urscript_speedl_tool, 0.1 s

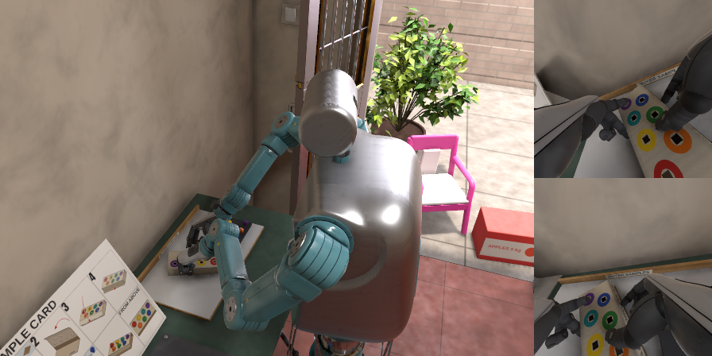R -218 1073 1105, -22 65 -73, -76 36 54, 29, tips 15 17 124, 15 78 126, 6 44 75. L -220 1087 1023, -1 99 12, 99 0 12, 0, tips 52 -87 90, 16 -55 126, 6 -44 74. Base. Camera 1117, 1 58 82, 100 -1 0

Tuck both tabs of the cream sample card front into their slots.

speedl(in_tool([0.000, 0.000, 0.000, 0.00, 0.00, 0.00]), a=5) # right
rq_move(181) # right
set_thumb([0.000, 0.000, 0.000]) # right
set_index([0.015, -0.004, 0.001]) # right
set_middle([0.000, 0.000, 0.000]) # right
speedl(in_tool([0.000, 0.000, 0.000, 0.00, 0.00, 0.00]), a=5) # left
rq_move(255) # left
set_thumb([-0.031, 0.020, -0.010]) # left
set_index([0.011, 0.024, -0.012]) # left
set_middle([0.000, 0.000, 0.000]) # left
set_base([0.000, 0.000, 0.00])
